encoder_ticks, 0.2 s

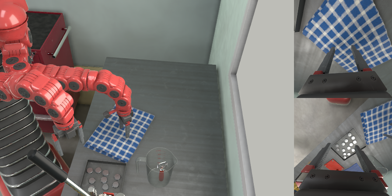R joints -26 37 -2 1 1 -38 30, 644 127 230, 0 0 -100, 0 100 0, 80. L joints -27 31 37 0 -4 -30 35, 586 411 47, -1 -2 -100, -99 17 1, 55. Torso joints 729. Camera 1349 -78 1184, -54 45 -71, 63 78 1
1755,2464,2023,2056,2065,1621,2394,80,1736,2406,2463,2044,2004,1702,2444,55,729

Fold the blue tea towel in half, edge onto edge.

1752,2464,2025,2056,2064,1621,2394,80,1696,2409,2459,2047,1995,1688,2292,54,729
